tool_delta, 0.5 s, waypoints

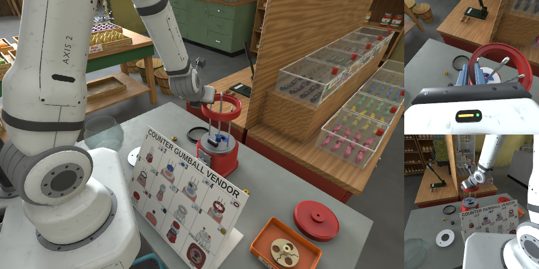R 18 404 705, 27 65 71, 95 -5 -31, 14. Base. Camera 722, 1 63 78, 100 -2 0

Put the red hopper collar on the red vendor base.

R423496566498499499486 B500500500
